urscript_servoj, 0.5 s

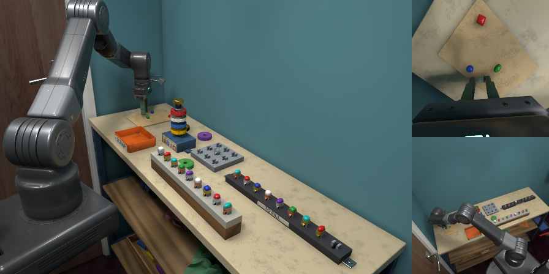R joints -34 60 55 0 65 90, 641 310 24, 0 0 -100, -83 -55 0, 23. Torso joints 427. Base. Camera -222 -729 541, 71 56 -43, 63 -78 3
servoj([-0.5876, 1.0501, 0.9516, 0.0019, 1.1419, 1.5724])
rq_move(201)
set_torso([0.427])
set_base([0.000, 0.000, 0.0000])

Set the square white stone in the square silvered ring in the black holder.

servoj([-0.5867, 1.0488, 0.9530, 0.0017, 1.1432, 1.5718])
rq_move(254)
